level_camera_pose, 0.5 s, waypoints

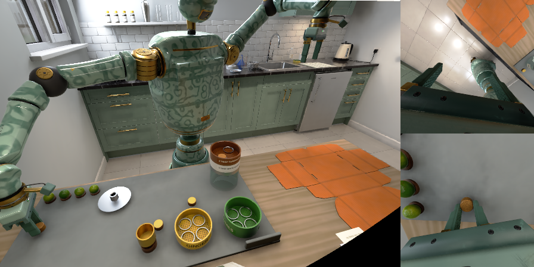R -510 515 328, 0 100 -1, 50 -1 -86, 28. L 497 134 884, 0 100 0, -76 0 -64, 110. Base. Camera 1366, -1 51 86, 100 2 0
R372629332500600499550499414028 L624533471500600500424500436110 B500500500

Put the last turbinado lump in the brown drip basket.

R387613337500600499550499414027 L624533471500600500423500436110
